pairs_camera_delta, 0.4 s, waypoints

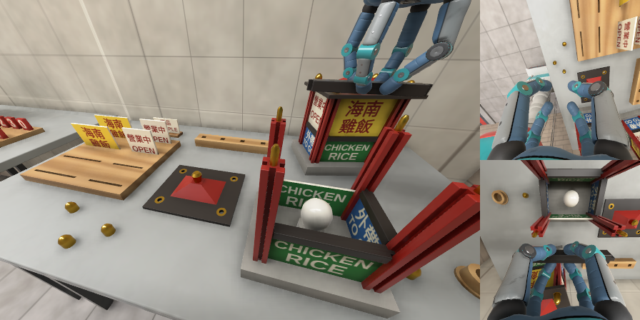R 173 -101 208, 0 81 58, -52 -50 69, 22, tips 0 -17 123, 17 0 123, 0 18 123, -18 0 123. L -338 -120 154, 0 82 57, -33 -53 78, 36, tips 0 25 123, 25 0 123, 0 -25 123, -25 0 123. Base. Head 15 35. Camera 308, 0 -82 -57

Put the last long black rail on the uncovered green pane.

R: position x=-28 y=+19 z=-7 rotation rx=-0.2 ry=-0.1 rz=+0.2 grip=-15 thumb thumb_x=+0 thumb_y=+8 thumb_z=-4 index index_x=-13 index_y=+1 index_z=-6 middle middle_x=+0 middle_y=-13 middle_z=-7 ring ring_x=+13 ring_y=+1 ring_z=-7 | L: position x=+1 y=+0 z=+0 grip=-1 thumb thumb_x=+0 thumb_y=+0 thumb_z=+0 index index_x=+0 index_y=+0 index_z=+0 middle middle_x=+0 middle_y=+0 middle_z=+0 ring ring_x=+1 ring_y=+0 ring_z=+0 | base forward=+0 left=+0 turn_left=+0.1 | head pan=-0.1 tilt=+0.0
